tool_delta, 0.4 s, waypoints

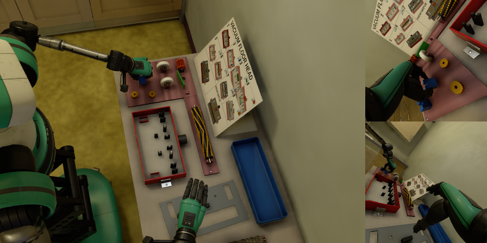R 86 1221 374, 15 77 62, 16 -64 75, 96, tips 15 -12 123, 21 106 124, 4 106 125, -13 107 122, -28 104 102. L -95 1362 931, -8 96 28, -98 -2 -21, 14, tips 15 -25 124, 15 -66 126, 6 -44 66, -10 -42 59, -22 -41 53. Base. Camera 2171, 5 88 47, 100 -5 0

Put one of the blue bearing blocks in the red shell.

R500500500500499500500t500500500i500500500r500500500l500500500 L504501500500464498486t500494499i501506499m501500499r500500501l501501499 B500500500
